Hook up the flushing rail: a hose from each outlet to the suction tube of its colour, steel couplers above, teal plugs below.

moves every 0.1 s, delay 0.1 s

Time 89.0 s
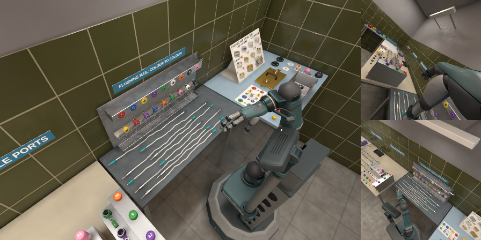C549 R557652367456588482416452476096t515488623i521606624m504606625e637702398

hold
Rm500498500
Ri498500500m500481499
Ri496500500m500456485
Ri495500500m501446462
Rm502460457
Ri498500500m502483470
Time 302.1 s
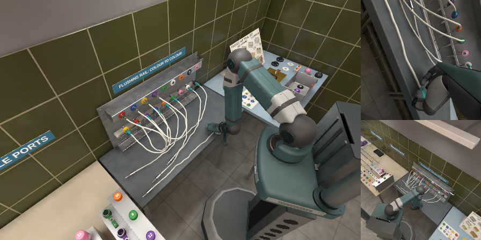C549 R557749438521591535414500551007t517531606i518563608m507543574e563613425

hold
hold
R500502499t500504500i500496501
hold
Ri500496501
R502503499t500502500i500496501
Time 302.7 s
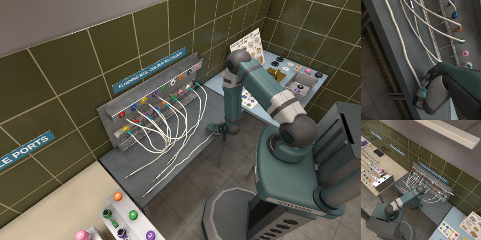C549 R556749438520592535414499551002t517535606i518560607m507543574e562614424

Ri500496501
R502503500t500497500i500496501
Ri500496501
R502502500i500496501
R502499499
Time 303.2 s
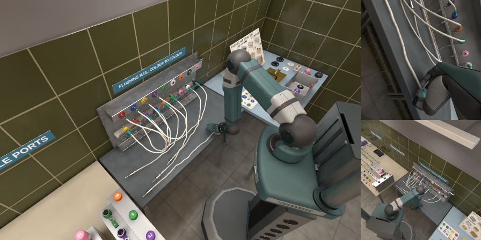C549 R556749438520592535414499551001t517533606i519555607m507543574e562614424

R502494500i500496501
R501486501i501496500
R500479500t501500500i501495498
R500478500t501505498i501496497
R500483500t502513494i502490492m500500497
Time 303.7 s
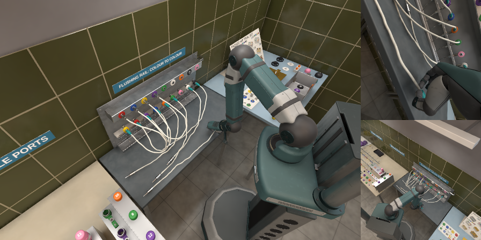C549 R557743438520592535414500551000t517532606i519551608m507543574e564608423

R500490500t503519490i504484487
Rt503520488i504481485m500500497
Rt503521488m500500497
Ri505480484m500500497
Rt503521487m500500497
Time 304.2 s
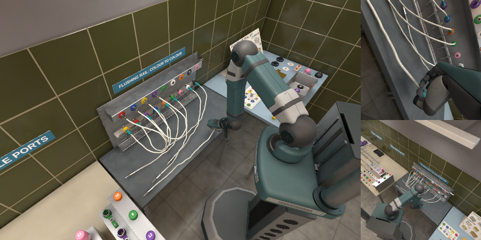C549 R557739438521592535414500551000t517535606i519551608m507543570e565603421

R499499501m500500497
R492492507500496497500m500500497
R484484513500493494500m500500497
R478477518499489492500m500500497
R474473521499487490500m500501498
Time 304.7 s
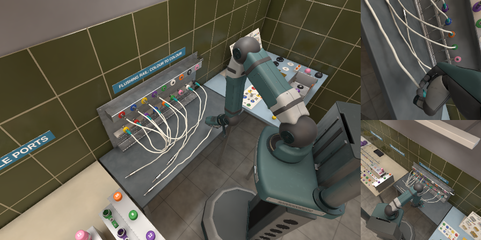C549 R553735442523590536411505545000t517535606i519551608m507544565e565598419

R474472521499486489500m500501498
R476473520499486489500m500501499
R478475518500485489500
R480477516500485489500
R483480515499485489500t503522486i505479482
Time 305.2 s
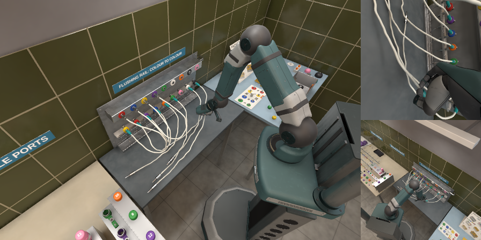C549 R540721452530585543405524520000t517535606i519551608m507545563e566583409

R484481514499485490500
R486484513499485490500
R488486512499485490500
R490489511499485490500
R490490511499485491500
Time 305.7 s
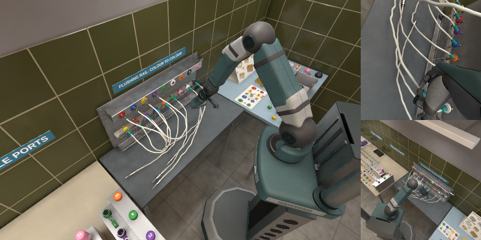C549 R533712460533580550409542494000t517536606i519551608m507545563e567579405

R491493510499485491500
R492495510499484491500
R492497510498484491500
R491499510498484491500
R489501511498484492500
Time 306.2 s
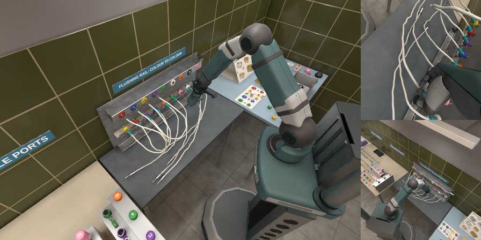C549 R528709466531575558423556468000t517536606i519551608m507545563e565581405

R488504512497484492500
R483505516497484492500
R479505520497485493500t504523485i506478481
R479504520498489495500t504525482i506476478
R483502516499493498500t504526482
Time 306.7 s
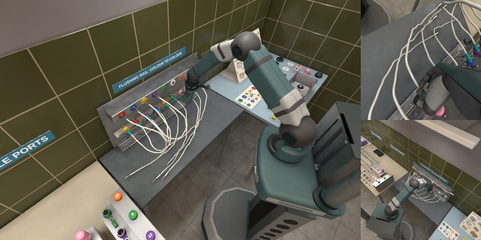C549 R519711474525574562444563446000t517536606i519551608m507545563e560589410

R490500509
Rt504523485i506478481m500501499
Rt503519488i505480484m500501498
R500500500500500500500t502516491i504483488m500501498
Rt502513493i503486490
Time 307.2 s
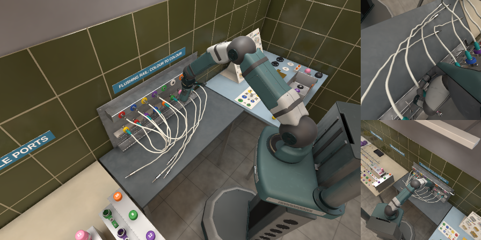C549 R516711477523574563447564444000t517536606i519551608m507546561e558594411

Rm500500501
hold
R500500500m500499501
R497500501500498499500
R494501503500496499500
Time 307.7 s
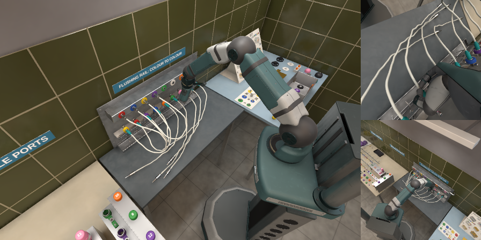C549 R516711477523574563447564444000t517535606i519551608m507545562e558594411

R494501503
R496500503
R497499503500499500500
R496500504
R494499505
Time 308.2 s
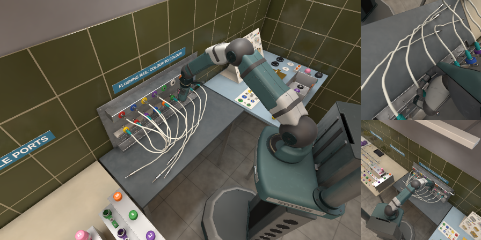C549 R513711479521574564450564442000t517535606i519551608m507545562e557596412

R491499508t502515492i503485489m500500501
R489498510t502517490i504483487
R487498511t502520488i504481485
Rt502522487i505479483
Rt503524484i506477480
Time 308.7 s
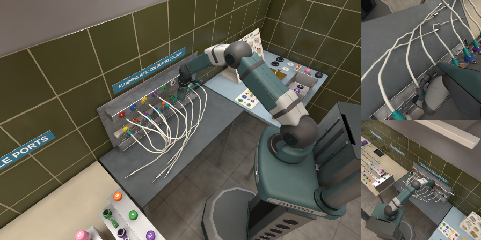C549 R511711481521574563450564441000t518535606i519551608m507545563e556599413

Rt503527482i506475478
hold
hold
R495498505
R498499502
R501500499
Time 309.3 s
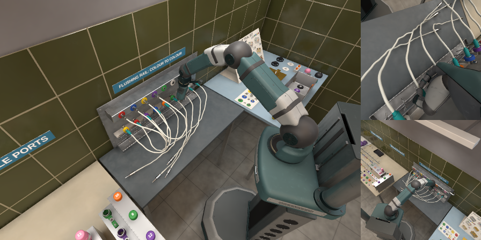C549 R511711481521574564450564442000t518535606i519551608m507545563e556599413

R503500497
R503500497
R503500498
R503500499t504527480i507475476
hold
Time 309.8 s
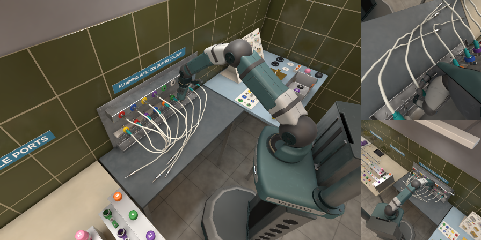C549 R511711480521574564450564442000t518536606i519551609m507545563e556597412

hold
Rt503521487i505482484m500500502
Rt500507495i501498494m500499504
Rt500497501i499510499m500497508
Rt500494501i499511499m499499508
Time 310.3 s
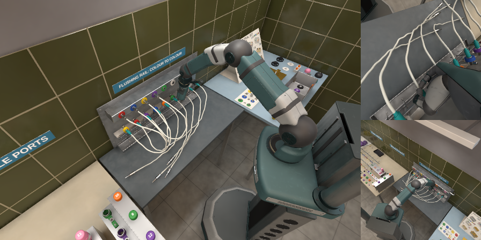C549 R512711480521574564450564442000t518536606i519552608m507545565e556598413

Rt500493502i499510500m499500506
Rt500496500i500504500
R499501499t500500499m500500502
R499499499i500499500
R501494497t500501500
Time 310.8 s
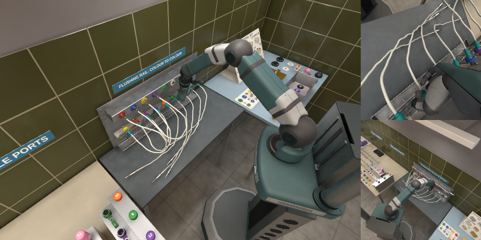C549 R512711480521574564450564442008t518530607i518564607m506543573e556597412

R503487495
R504481495
R502475497
R499470501
R497467504
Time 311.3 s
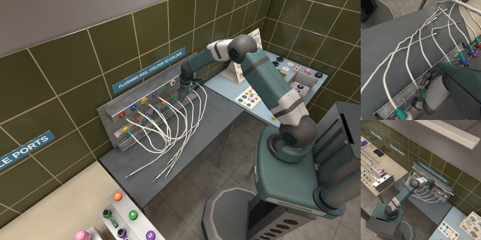C549 R513703478521574564450564442007t518531607i518563607m506543574e558591410

R498472506
R499480505
R499490503
hold
hold
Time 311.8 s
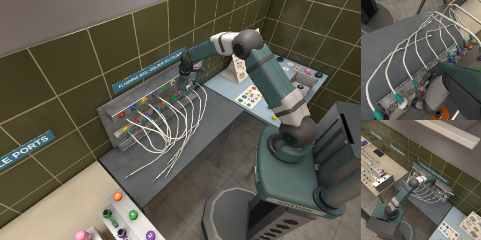C549 R512691480521574564450564442007t518531607i518563607m506543574e560587407

hold
Rt500499501i499501503
Rt501493508i498509511
Rt501478517i497525517
Rt498465515i498534512
Rt500467507i500527504
Rt498479500i501517499
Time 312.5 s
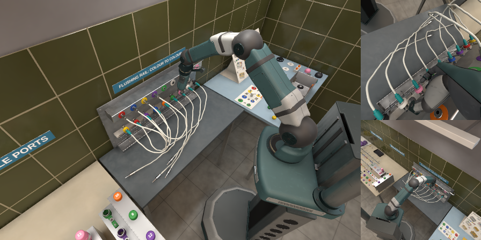C549 R512691480521574564450564442041t518510623i515589625m506543574e560587408

Rt498490499
hold
hold
hold
R506504489500505501500t500511501i500483502
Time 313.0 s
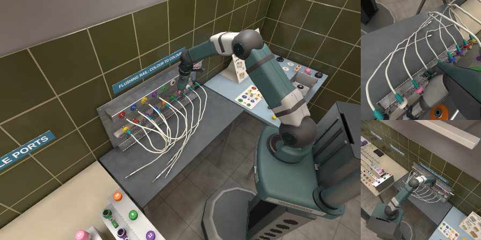C549 R512691480521574564450564442072t516488623i516606624m506543574e560587407

R513510477500510503500t500516501
R519515466500514505500t500514501i500486501
R522519460500516506500t499512500i499489500
R522521457500518506500t499513500i499489500
R520521455499518507500t500513500i500490500
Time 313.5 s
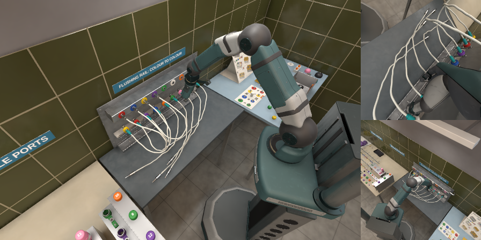C549 R521698465529576559434560455041t515507625i515584626m506543574e563580403

R518521454499518507500t500511500i500489500
R517521454498518507500t500509500i500487500
R515521454498517508500t500509500i500487500
R512522453498517508500t500510500i500493500
R510522452497517509500t500501500i500496499
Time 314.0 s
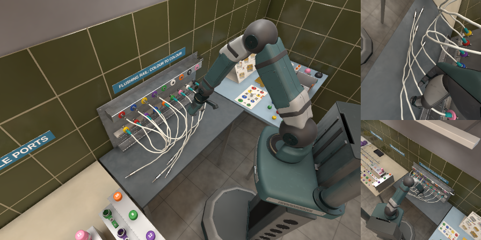C549 R530710441535582546415548478016t515524625i515566626m506543574e564574397

R508521452497517509500t501512497i502485496m500500499
R504521451496516510500t500505500i500498500m500501500
R501521450495515510500t501512497i502490497m500500499
R498521450495514511500t500499501i499506501m500500501
R494520451494514512500
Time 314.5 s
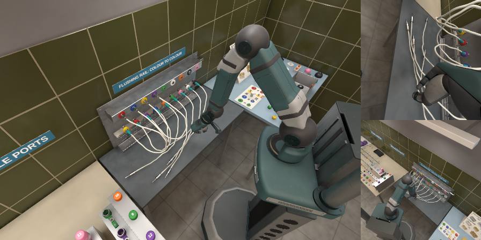C549 R534721415531590530405532502000t516535623i517555624m506543574e558576393

R489519452493514512500
R485518453491513512500
R481517455491512512500
R476515458490511512500
R472513462489511512500
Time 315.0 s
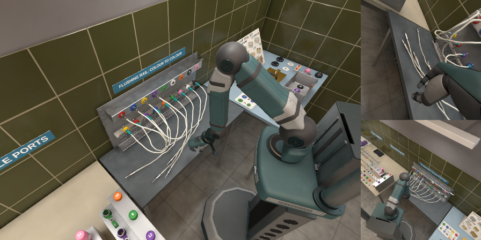C549 R526731391515598511403513522006t515531624i515562625m506543575e543586386

R468511466488512511500
R464509471488512510500
R461506475488512510500
R459504480488512510500
R456502484488512509500
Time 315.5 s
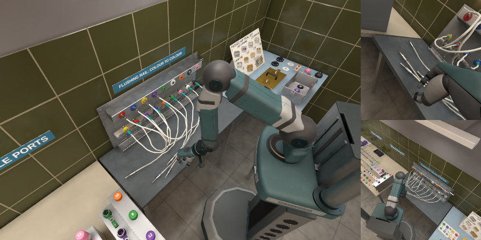C549 R507736374497599488409502541006t515531624i515562625m506543575e533595374

R453500489488512508500
R454498494488512507500
R461497497490511506500
R471497500493508505500
R485499501
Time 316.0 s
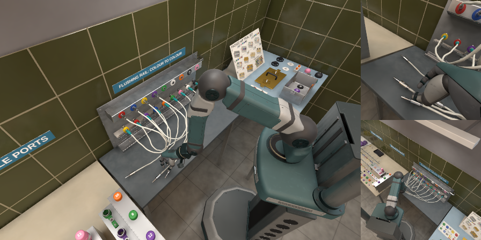C549 R485736370480594471419501559006t515531624i515562625m506543575e529599369

R495499501499501501500
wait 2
Ri500501501
hold
R500502499
R497508495500499500500
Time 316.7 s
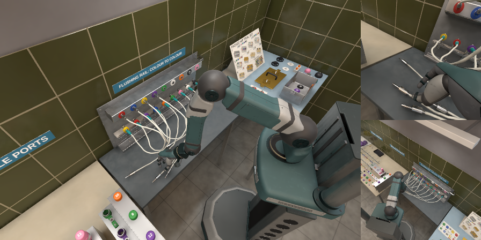C549 R482735370478593470420501561007t515531624i515563626m506543575e529600369

R494515491500498500500
R494519491500498500500
R496519493500498500500
R499516497
R501513499
